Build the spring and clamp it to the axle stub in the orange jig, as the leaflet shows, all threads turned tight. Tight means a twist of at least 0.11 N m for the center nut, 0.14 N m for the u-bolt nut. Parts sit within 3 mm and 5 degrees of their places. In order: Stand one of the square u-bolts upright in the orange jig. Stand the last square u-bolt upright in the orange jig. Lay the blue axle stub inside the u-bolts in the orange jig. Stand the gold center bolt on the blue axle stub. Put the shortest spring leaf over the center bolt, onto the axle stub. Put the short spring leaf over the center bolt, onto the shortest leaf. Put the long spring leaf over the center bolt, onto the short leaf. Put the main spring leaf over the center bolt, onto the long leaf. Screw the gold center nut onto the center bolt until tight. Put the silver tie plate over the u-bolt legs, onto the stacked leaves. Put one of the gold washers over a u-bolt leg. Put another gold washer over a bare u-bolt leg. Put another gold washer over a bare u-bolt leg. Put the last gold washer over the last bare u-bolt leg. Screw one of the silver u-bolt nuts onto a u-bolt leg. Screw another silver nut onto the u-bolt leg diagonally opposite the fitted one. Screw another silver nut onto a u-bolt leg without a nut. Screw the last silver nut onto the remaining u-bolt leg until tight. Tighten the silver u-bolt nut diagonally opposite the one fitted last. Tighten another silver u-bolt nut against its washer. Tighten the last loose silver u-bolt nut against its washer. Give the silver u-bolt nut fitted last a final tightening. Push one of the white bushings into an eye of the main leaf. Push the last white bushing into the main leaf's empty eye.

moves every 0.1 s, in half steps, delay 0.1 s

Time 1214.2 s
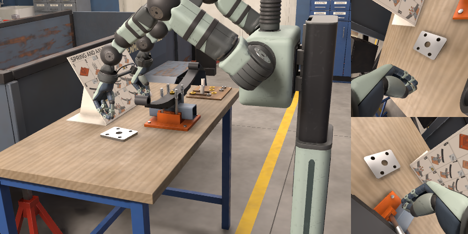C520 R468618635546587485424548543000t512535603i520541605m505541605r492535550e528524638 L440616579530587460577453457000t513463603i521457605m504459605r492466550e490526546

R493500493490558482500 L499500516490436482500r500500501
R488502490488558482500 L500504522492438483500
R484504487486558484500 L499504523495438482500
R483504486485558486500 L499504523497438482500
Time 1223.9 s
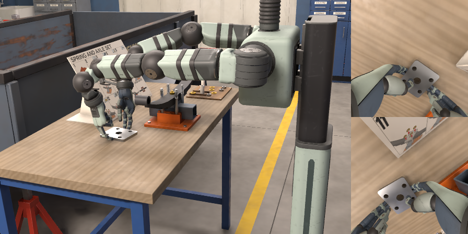C520 R443635617478548415535585539033t516552596i520596601m504598605r492535550e513562652 L436633609555550567517415549036t516449596i519401600m503399602r492466551e482574571

R504498493i495501499m499505497 L508500503i500505503m501500501
R502500494i497501499m499504499 L509500504i500506503m501502503
R500502493i499501499m499501501 L510502506i500506503m501504504
R499504490i503501500m499497504 L511502509m500505504
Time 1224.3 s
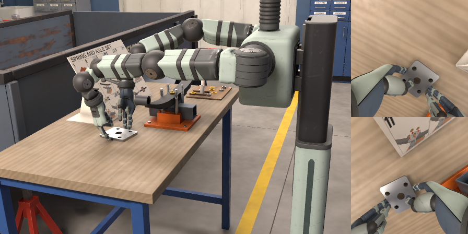C520 R443634616478549416528586542037t516552596i515599599m503603601r492535550e513560654 L436632609554550567518415549036t516449596i519402600m504399602r492466551e482574571

R499504487i507503499m500495504 L512504510i500504502
R499504487i510504498m502495504 L513504513i500502501
R500506486i510502499m503494504 L515504514i500501500m499504501
R500506486i507499501m504492503 Li500498499m499504500
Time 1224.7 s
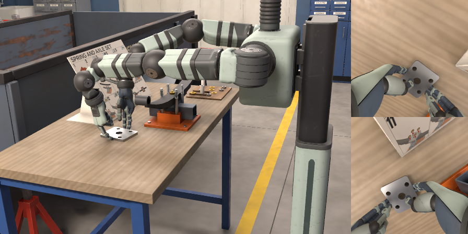C520 R443634616478550416529585543039t516552596i520603597m502603603r492535550e513560652 L436632609554551567518415550035t516449596i519403601m503399604r492466551e482573572

Ri504496502m505491502 Li500496497m499502499
Rm505494501 Li501494497
Rm505495501 Li501494496m500506501
Ri501498501m503494501 Li502495497m500508504
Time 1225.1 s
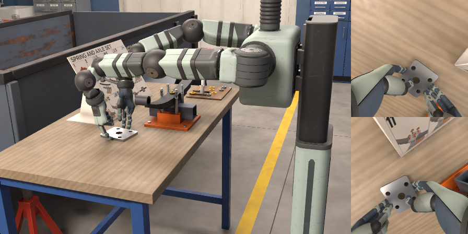C520 R443634616478551417530585544038t516552596i525602598m505602603r492535550e513560651 L436632610554552567519416550038t516449596i518399598m503396601r492466551e482573572

Rm501493501 Li502497498m501509505
Rm499492502 Lm501507505
Rm497490503 Lm502507505
R497504486m496489505 L511506509m502508505
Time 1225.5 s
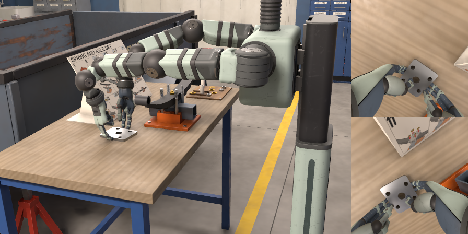C520 R443634616478551417530585544038t516552596i526602597m505602602r492535550e513560651 L436632610554552567519416550040t516448596i520396597m503396602r492466551e482573572

Rm495491505 L512506510m502510505
R498504484m496492505 Lm503512505
R499502483m498491505 L514506511m503515505
Rm500489505 L514504511
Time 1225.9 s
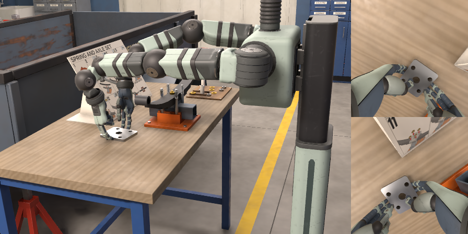C520 R442634616478551417529585544038t516552596i524603597m501603603r492535550e513561650 L436632610554552566519416551040t516448596i521395596m503396603r492466551e482573572

R501500484m502487504 L512502510
R501498484m504488504 L512500510
Rm506489503 L512498510m502515505
R501496484m506488503 L512496510m501515505
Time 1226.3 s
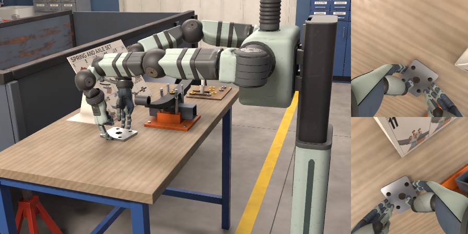C520 R442634616478551417530585544039t516552596i526603597m502603603r492535550e513561650 L436632610554552566519416551040t516448596i521395596m504396602r492466551e482573572

R500494486m506488504
R500494486m504485504 L512496510m500515505
Rm502485505 L512496510m500515505
Rm499485505 Lm500515505
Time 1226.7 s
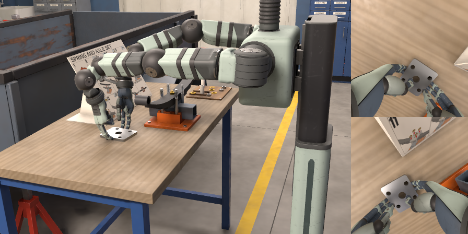C520 R442633615478551417530585544040t516552596i527604596m506605602r492535550e513560651 L436632610554552566518416550041t516448596i521394596m504394602r492466551e482573572

Ri500496502m496485505 Lm501515506
Ri502496502m494485505 Lm501515506
Rm493485505 Li501499499
Rm494485505
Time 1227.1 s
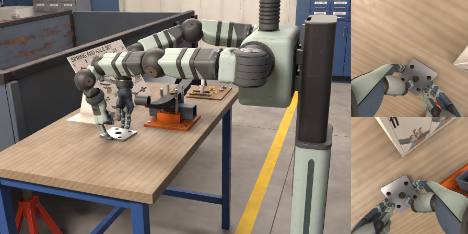C520 R442633615478550416530585543040t516552596i527604596m504605602r492535550e513560651 L436631610554551567518415550043t516448596i521394595m502393601r492466551e482572572

Li501499499m501516506
Rm500485505
Rm504485505
R500494488m508485505
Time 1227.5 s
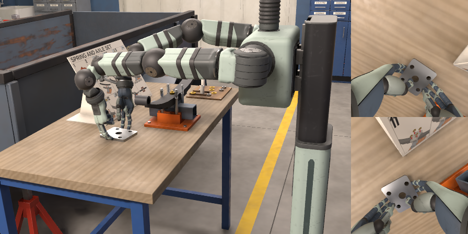C520 R442633615478550416529585543039t516552596i528604596m499603602r492535550e513560651 L437631610554551567518415550043t516448596i522393594m502392600r492466551e482572572

Rm509485505 L512496508
Rm508485504
R500494488i501497502m507485505
Ri502497501m504485504 L512496510
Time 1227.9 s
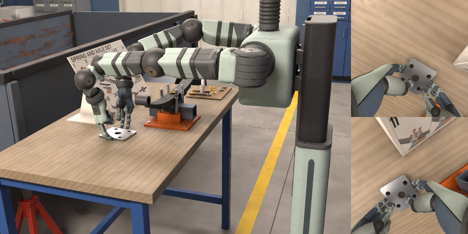C520 R442633615478550416530585543039t516552596i530603597m507604602r492535550e513560651 L436631610554551567518415550044t516448596i522392594m502392600r492466551e482572572

R499494490i502497501m500485505 Li501499499
R499494490i502497501m495485505
Ri502497501m491485505 L512496508
Ri503497501 Li501499499
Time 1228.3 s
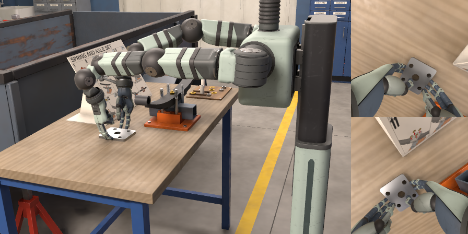C520 R442633615478550416530585543039t516552596i532602597m508604602r492535550e513560651 L436631610554551567518415550044t516448596i522391593m502391600r492466551e482572572

Rm492485504
Ri502497501m495485504
Ri502498500m499485504
Rm504486504
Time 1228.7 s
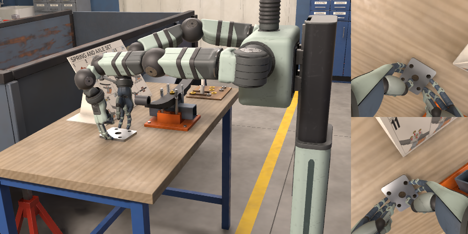C520 R442632615478550416529585543036t516552596i534599598m498602602r492535550e513559651 L437631610554551567518415550045t516448596i523390592m502391600r492466551e482572572

Rm509487504
hold
R507498497i501499501m509488505 L507496500
R513496509m508488505 L499494490
R516490520i501499500m507489504 L493488481m501516506
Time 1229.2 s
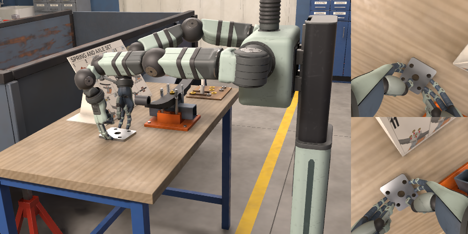C520 R443632615479550416530585543035t516552596i536598597m504601603r492535550e513559651 L437631610554551567518415550045t516448596i523390592m503392600r492466551e482572572

R516484522m503493502 L492484478
R516480522m497504499 L494480477m500505501
R512476518500500500500m494509497 L496478481502502501500
R512466518504492498500 L497474482498508503500
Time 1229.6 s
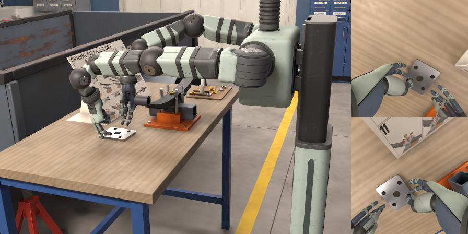C520 R445630619478548415528586542030t516552596i537597598m510591607r492535550e515555658 L434629607555549567517414549037t516449596i523390592m504407606r492466551e481570569

R515456521508484498500m497505498 L499470480494516506500
R515446524516472498500 L499472480493518507500
R519444526521464497500 L502480482493518507500
R523446524524458499500 L503484485494522510500e506494509
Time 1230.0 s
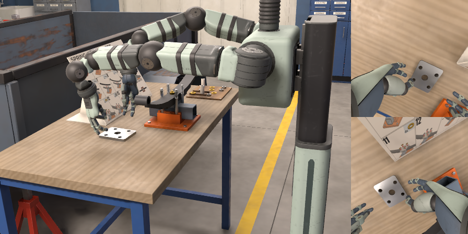C520 R448621624488554416524583550035t516552596i537597597m504600604r492535550e517549656 L433623602559554560525417549036t516449596i523390592m503409606r492466551e480565568

R528452523525454502500 L501484484492528512500e505494510
R532458521527452503500 L501486487490536515500
R533462519526454505500 L501486487490542520500
R532462516526454507500 L500488488490546522500
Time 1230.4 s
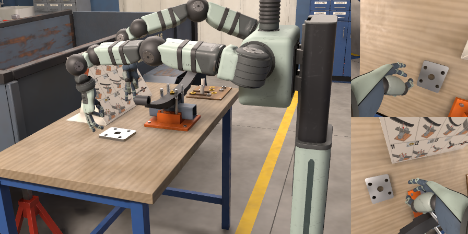C520 R453612629514568428504572569035t516552596i537597597m504600604r492535550e519539646 L432620598565562544542422547036t516449596i523390592m503409606r492466551e482562569

R534462517525454509500 L502490489492546523500
R534462517524454511500 L504492491495546523500
R534464517522452514500 L502492489497546524500
R535464523521452516500 L504494491498546525500
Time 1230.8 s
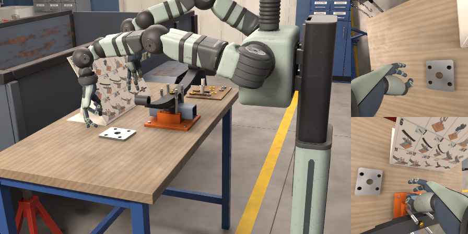C520 R460605633529580447478560577035t516552596i537597597m504600604r492535550e525527639 L431619596565573521565433535036t516449596i523390592m503409606r492466551e484553570

R539466532520456517500 L505494489500546526500
R540468545517458518500e551450506 L503494488501546524500
R540470556515460517500 L502494489504548524500
R540472564512460518500 L503494495506548523500
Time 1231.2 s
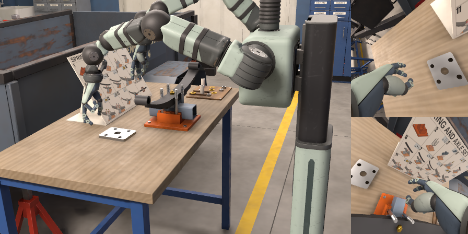C520 R468598641532591473442542570035t516552596i537597597m504600604r492535550e537515637 L431618592552585497585448507036t516449596i523390592m503409606r492466551e484541561

R540472566511460519500 L507494497509548523500
R543472566511462519500 L508496503510550518500
R544472564509462520500 L510498511511552516500
R548478569507464519500 L512500518510554514500
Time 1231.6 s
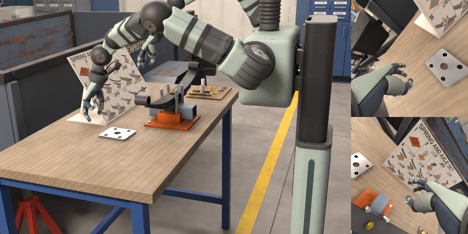C520 R476592655525596490419526553035t516552596i537597597m504600604r492535550e550506642 L431617591534593486589463472036t516449596i523390592m503409606r492466551e485534549

R555488578504468517500 L514500523511554512500
R562500588503474514500 L515502524512556510500
R569510592502480511500 L514500523513556509500
R564512582502484508500 L511500519513548506500
